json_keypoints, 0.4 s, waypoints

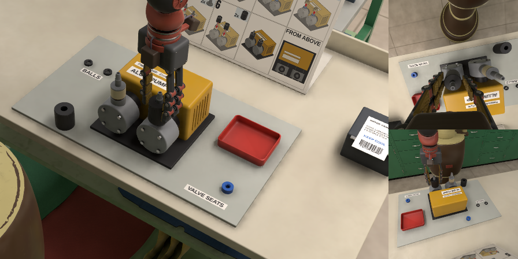R 487 -154 957, -1 0 -100, 10 99 0, 52. Camera -322 -680 1880, 61 33 -72, 55 -83 9
{"arm": {"points": [488.3, -154.5, 1077.0, 483.7, -190.3, 957.0, 491.0, -118.5, 957.0]}}

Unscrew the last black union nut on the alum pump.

{"arm": {"points": [487.9, -154.9, 1077.7, 484.1, -181.1, 957.7, 489.6, -128.3, 957.7]}}
